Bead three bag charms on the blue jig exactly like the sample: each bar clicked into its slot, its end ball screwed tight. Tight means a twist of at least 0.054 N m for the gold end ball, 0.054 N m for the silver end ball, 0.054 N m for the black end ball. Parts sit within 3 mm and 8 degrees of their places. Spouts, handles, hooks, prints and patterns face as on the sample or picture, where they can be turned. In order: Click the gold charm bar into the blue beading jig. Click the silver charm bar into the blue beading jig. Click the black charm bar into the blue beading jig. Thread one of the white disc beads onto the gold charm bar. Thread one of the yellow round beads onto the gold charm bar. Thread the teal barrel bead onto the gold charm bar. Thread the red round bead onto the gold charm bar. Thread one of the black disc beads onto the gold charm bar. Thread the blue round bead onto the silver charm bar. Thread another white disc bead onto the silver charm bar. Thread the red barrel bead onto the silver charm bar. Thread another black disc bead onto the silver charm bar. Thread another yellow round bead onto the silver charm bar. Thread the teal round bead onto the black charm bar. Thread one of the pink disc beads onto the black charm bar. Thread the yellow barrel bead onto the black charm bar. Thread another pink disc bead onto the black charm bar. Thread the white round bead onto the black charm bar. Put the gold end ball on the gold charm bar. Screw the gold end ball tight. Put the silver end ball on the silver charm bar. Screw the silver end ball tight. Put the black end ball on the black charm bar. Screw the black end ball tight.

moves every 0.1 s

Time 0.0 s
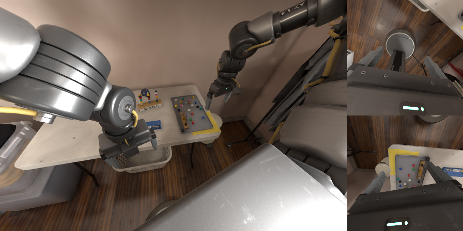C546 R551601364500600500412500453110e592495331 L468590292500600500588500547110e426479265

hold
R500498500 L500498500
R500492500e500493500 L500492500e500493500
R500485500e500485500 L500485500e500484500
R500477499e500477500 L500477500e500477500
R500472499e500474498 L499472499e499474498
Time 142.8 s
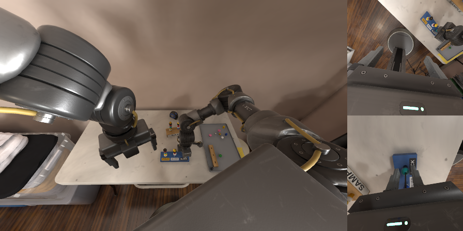C546 R514686336500600500518500402030e563584356 L468590292500600500588500547110e426479265

hold
R500495499
R500488499e499489504
R500476500
R499462501
R500452500
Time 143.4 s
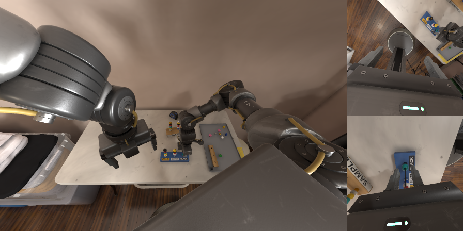C546 R514678336500600500518500402030e563578358 L468590292500600500588500547110e426479265

R501447500
R506452504
R513463510
R522482518500500500504
R532501525e539491493
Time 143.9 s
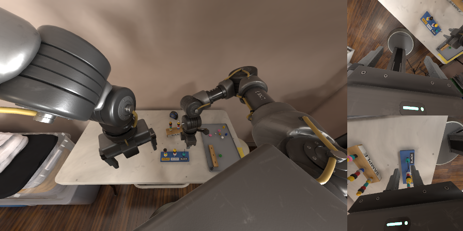C546 R519658340500600500518500402030e571564360 L468590292500600500588500547110e426479265

R539515529
R542521532
R542524532
R542525533
R541524532
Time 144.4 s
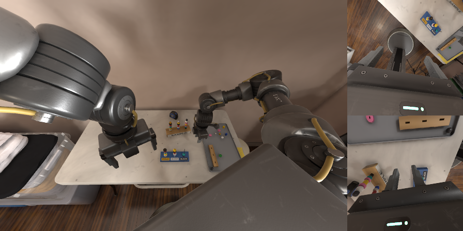C546 R538667355500600500518500402034e590566353 L468590292500600500588500547110e426479265

R541524532e523504488
R541524533e518503490
R541524533e513504492
R539523531
R537521528
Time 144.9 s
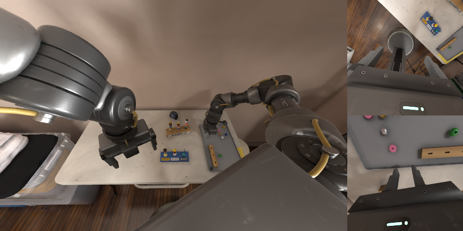C546 R559680371500600500518500402034e598569349 L468590292500600500588500547110e426479265

R529517522
R521512516
R511506509
R505502504
hold
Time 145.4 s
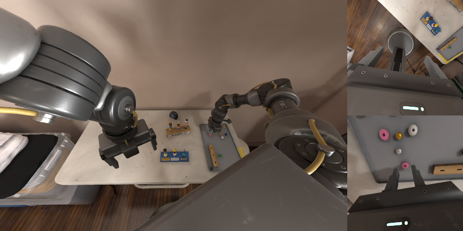C546 R568685379500600500518500402034e599571348 L468590292500600500588500547110e426479265

hold
R499509500
R499518500
R499522499
R499519500
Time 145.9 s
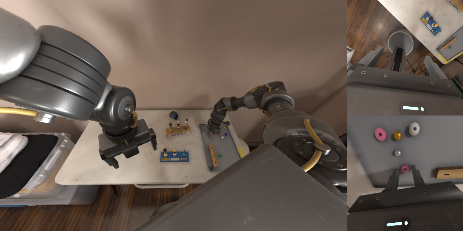C546 R568691378500600500518500402034e597575348 L468590292500600500588500547110e426479265

R499511500
R500504500
hold
R500500499500500500466
hold
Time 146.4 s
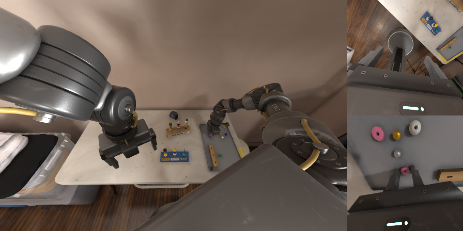C546 R568693378500600500518500402023e595577348 L468590292500600500588500547110e426479265

R500500500
hold
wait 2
R500492500
R499482499
R496470497
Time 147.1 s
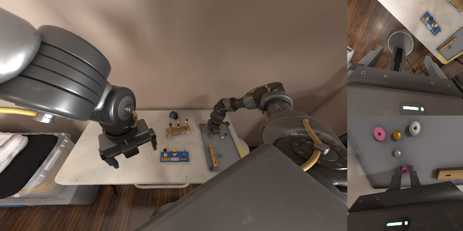C546 R568692378500600500518500402022e597575348 L468590292500600500588500547110e426479265

R491463492e512476499
R479464483
R468471475
R460478469
R457482467
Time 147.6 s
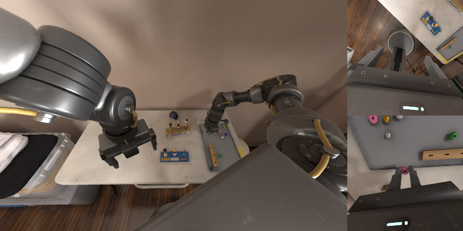C546 R557675370500600500518501402022e599567348 L468590292500600500588500547110e426479265

R456484466
R456484465e475498513
R457483466e469496515
R456483465
R455484465
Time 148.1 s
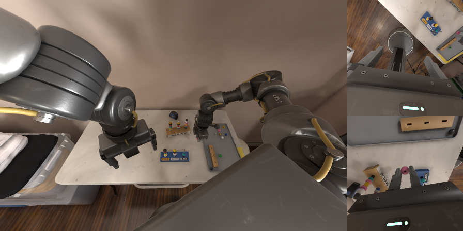C546 R535667353500600500518500402022e587566354 L468590292500600500588500547110e426479265

R456486465
R459490468
R463495471
R472499478
R481500485
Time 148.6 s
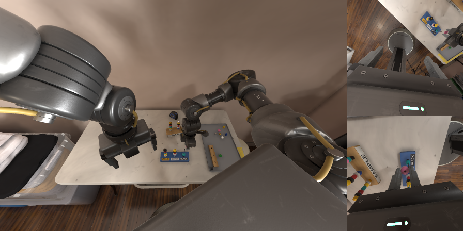C546 R517663338500600500518500402022e567568360 L468590292500600500588500547110e426479265

R491501493
hold
R500500499
hold
hold
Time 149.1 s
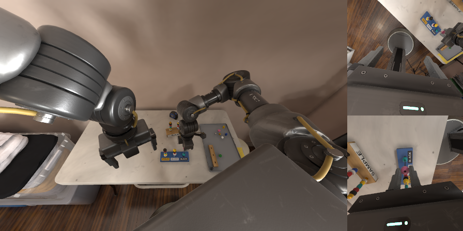C546 R514663336500600500518500402022e564569360 L468590292500600500588500547110e426479265

R500503500
R500506500
R500507500
R499508500e497502500
R499513500
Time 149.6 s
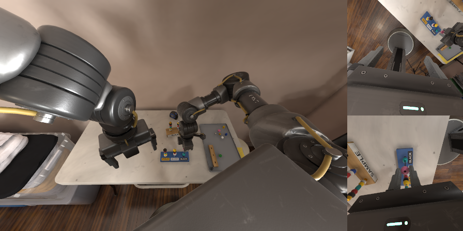C546 R514666336500600500518500402022e563571360 L468590292500600500588500547110e426479265

R500519500
R500529500
R501535500
R500531500
R500521500
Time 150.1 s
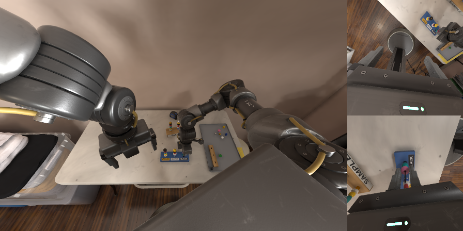C546 R514678336500600500518500402022e563580358 L468590292500600500588500547110e426479265

R500510500
R500504499
hold
hold
R500500500500500500512
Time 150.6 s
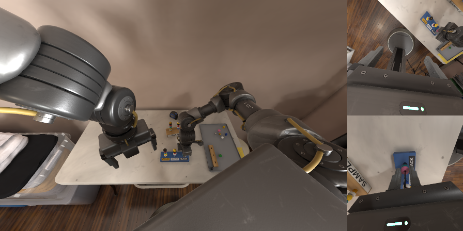C546 R514682336500600500518500402022e563581357 L468590292500600500588500547110e426479265

hold
hold
hold
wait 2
R500496500
R500488500
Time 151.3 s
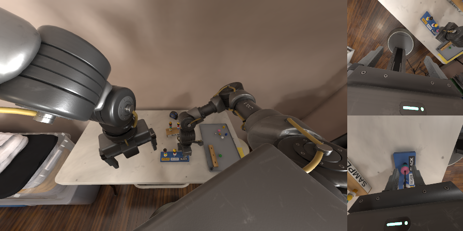C546 R514681336500600500518500402034e563581357 L468590292500600500588500547110e426479265

R500474500
R499460499e499473507
R502452501e502465508
R506450504
R516460511
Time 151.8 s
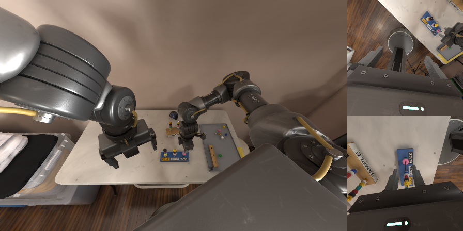C546 R515663337499600500518501402034e565568360 L468590292500600500588500547110e426479265

R527476519
R538496527
R545509532
R547516533500500500494e548501483
R548518534e543501482
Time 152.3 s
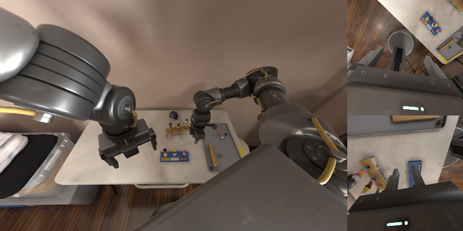C546 R532660349500600500518500402034e586563355 L468590292500600500588500547110e425479264

R547517534e539500482
R547517534e533501483
R547517533
R548518534
R547517534
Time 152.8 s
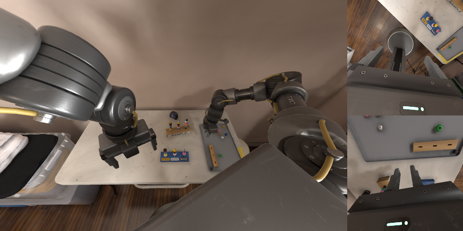C546 R556669366500600500518500402028e602564347 L468590292500600500588500547110e426479265

R548517535
R546517533
R547517533e501505499
R547517534
R547517535
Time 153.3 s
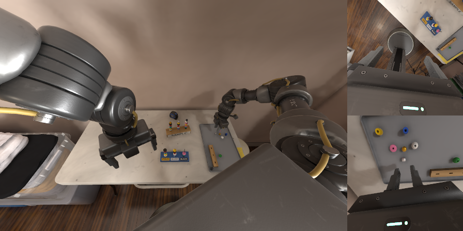C546 R577677381499600500518500402028e605567345 L468590292500600500588500547110e426479265

R545517532
R541516530
R534512524
R523508517
R512504510
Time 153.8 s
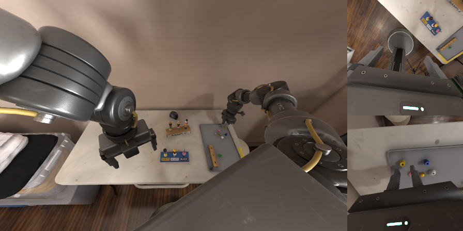C546 R598685396499600500519500402028e598575347 L468591292500600500588500547110e426479265

R505502504
hold
hold
hold
R500509500
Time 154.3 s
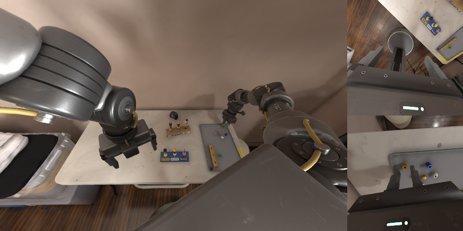C546 R599685397500600500518500402028e597576348 L468591292500600500588500547110e426479265

R500518500
R500522500
R500519500
R500512500
hold
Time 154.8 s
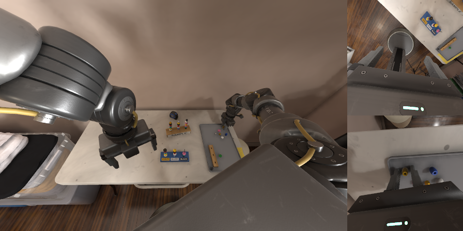C546 R599694397500600500518500402028e591584348 L468591292500600500588500547110e426479265

hold
hold
R500499500500500500472
hold
hold
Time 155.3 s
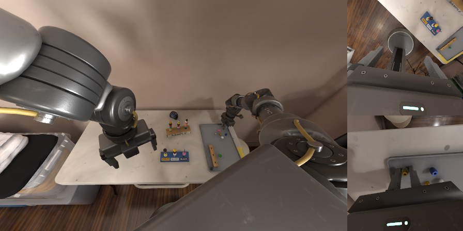C546 R599694397500600500518500402016e591584348 L468591292500600500588500547110e426479265

hold
hold
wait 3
R499492500
R499483499
R496470497
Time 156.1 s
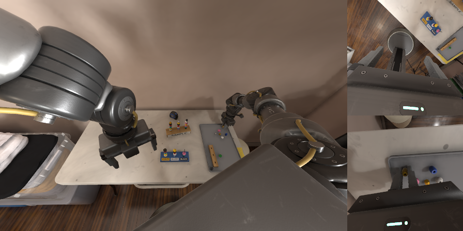C546 R599692397500600500518500402014e593581348 L468591292500600500588500547110e426479265

R490464492e525463498
R477466484e526465494
R466474474
R457482469
R454487467
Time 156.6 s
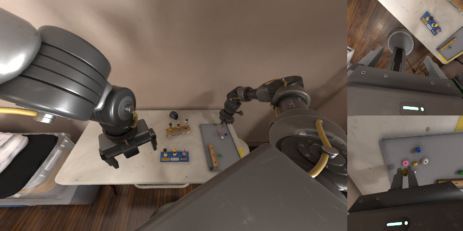C546 R587677389500600501518501402014e605567345 L468590292500600500588500547110e426479265

R452490466499500500500
R453490466
R452489466e494495505
R453489466e489497508
R452489466e485499510
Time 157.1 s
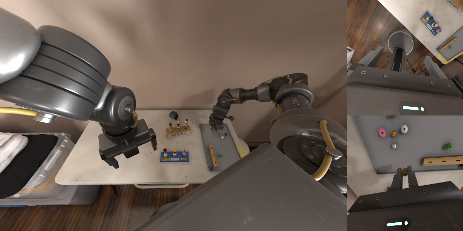C546 R564671372500600500518500402014e604564346 L468590292500600500588500547110e426479265

R453490466e482502511
R453490467e478502513
R453490466e473502515
R453489466e467503516
R453489466e462503517
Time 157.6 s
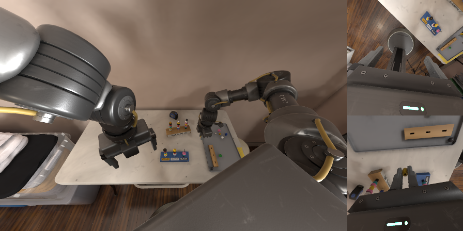C546 R541666355500600500518500402014e593565352 L468590292500600500588500547110e426479265

R452489466e456503517
R454491467e452504516
R457494469e450505513
R461497472e452506510
R471499479
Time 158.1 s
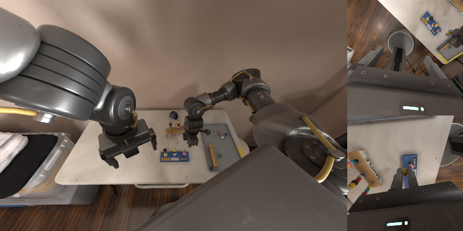C546 R519663340500600500518500402014e570567359 L468590292500600500588500547110e426479265

R481501486
R492501493
hold
R500500500
hold
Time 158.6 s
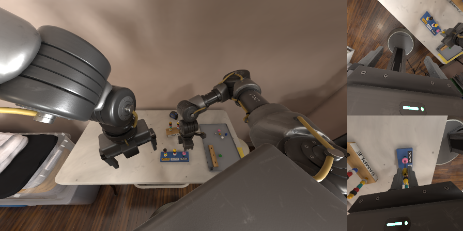C546 R514663336500600500518500402014e564569360 L468590292500600500588500547110e426479265

hold
R500503500
R500505500
R500507500
R500508500
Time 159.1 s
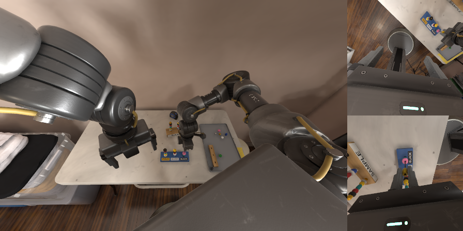C546 R514665336500600500518500402014e564570360 L468590292500600500588500547110e426479265

R500512499
R500517499
R500525500
R500529500
R500526500
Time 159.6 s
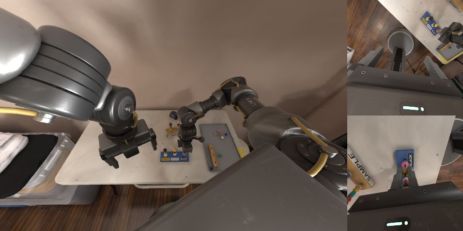C546 R514673336500600500518500402014e563577359 L468590292500600500588500547110e426479265

R500518500
R500509500
hold
hold
hold
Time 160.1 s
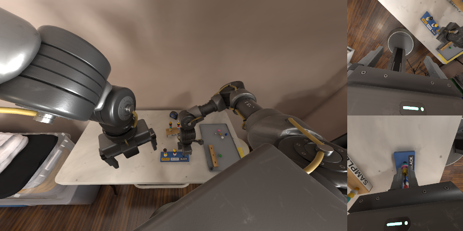C546 R514679336500600500518500402014e563580358 L468590292500600500588500547110e426479265

R500500500500500500512
hold
hold
hold
R500498500
R500492500
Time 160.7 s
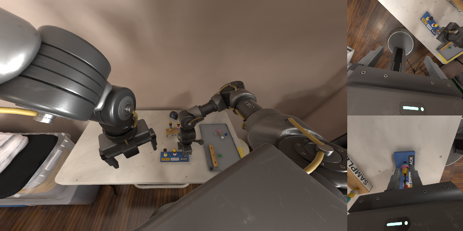C546 R514679336500600500518500402026e563580357 L468590292500600500588500547110e426479265

R500482500e499486504
R500468500e499476506
R501457500
R505454504500498500500
R512460509500495499500e514463505
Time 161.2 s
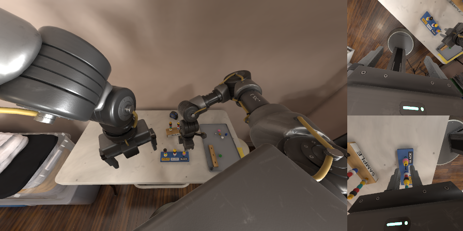C546 R516662337500600500520500402026e565569360 L468591292500600500588500547110e426479265

R524476517500493499500e524469500
R534493524500491500508e539480494
R542508529500490500500
R545516533500489500500
R546520532500490500500
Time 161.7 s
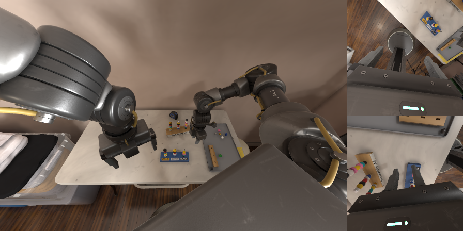C546 R533661350500600500535500406034e583561357 L468590292500600500588500547110e426479265

R546520533500489500500
R545519532500489500500
R545519533501489500500e527502486
R545519533501489500500e522500488
R546519534501488500500
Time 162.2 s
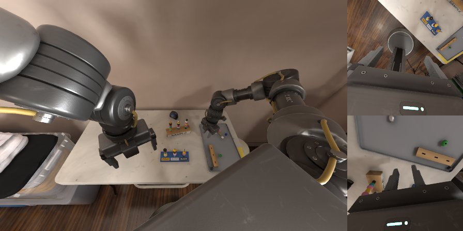C546 R556671366500600500552500414034e599563349 L468590292500600500588500547110e426479265

R545518533500489500500
R545519532500489500500
R545519533500489500500
R544519532501489500500
R541517530501490500500
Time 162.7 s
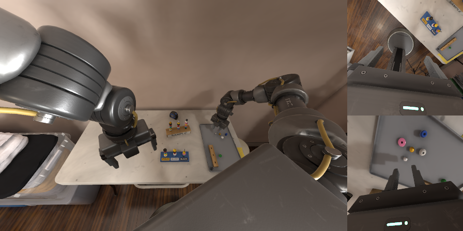C546 R578681382500600500567500426034e602566347 L468590292500600500588500547110e426479265

R537515527501491500500e491509505
R527511520501493499500
R517507513501495499500
R508503506
R503501502
